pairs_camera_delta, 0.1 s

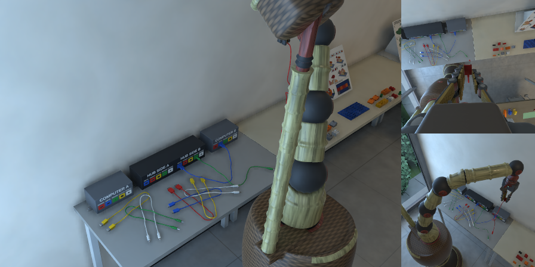R 350 -395 1753, -2 79 61, 82 -33 46, 19. Base. Camera 1423, 3 -79 -61

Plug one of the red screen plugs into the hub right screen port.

position x=-5 y=+0 z=-1 rotation rx=+0.2 ry=-7.6 rz=-5.8 grip=-10 | base forward=+0 left=+0 turn_left=+0.0
